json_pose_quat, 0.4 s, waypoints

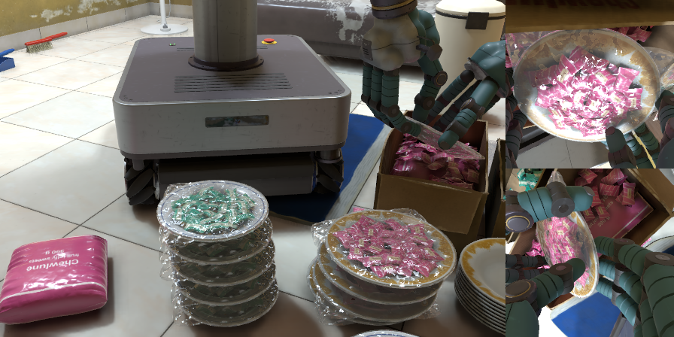R 368 372 246, -4 30 -95, 20 -93 -31, 14, tips 0 -21 231, 37 17 234, 0 21 234, -37 20 235. L 358 457 193, 7 -61 -79, 88 -34 34, 202, tips 0 115 233, 37 -117 234, 0 -123 231, -37 -119 233. Camera 1294 -86 626, -88 11 -46, 12 99 0
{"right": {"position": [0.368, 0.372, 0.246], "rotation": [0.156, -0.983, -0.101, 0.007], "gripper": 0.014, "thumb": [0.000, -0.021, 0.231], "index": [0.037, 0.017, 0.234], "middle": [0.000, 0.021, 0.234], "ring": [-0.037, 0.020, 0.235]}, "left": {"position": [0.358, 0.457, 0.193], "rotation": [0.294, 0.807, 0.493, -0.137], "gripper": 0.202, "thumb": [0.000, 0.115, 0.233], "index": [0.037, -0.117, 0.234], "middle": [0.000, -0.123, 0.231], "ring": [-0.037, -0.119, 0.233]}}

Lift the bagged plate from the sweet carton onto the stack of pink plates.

{"right": {"position": [0.370, 0.368, 0.253], "rotation": [0.160, -0.983, -0.092, 0.005], "gripper": 0.000, "thumb": [0.000, -0.014, 0.228], "index": [0.037, 0.012, 0.233], "middle": [0.000, 0.016, 0.233], "ring": [-0.037, 0.014, 0.233]}, "left": {"position": [0.361, 0.455, 0.201], "rotation": [0.291, 0.811, 0.490, -0.137], "gripper": 0.196, "thumb": [0.000, 0.097, 0.238], "index": [0.037, -0.107, 0.238], "middle": [0.000, -0.113, 0.235], "ring": [-0.037, -0.109, 0.236]}}
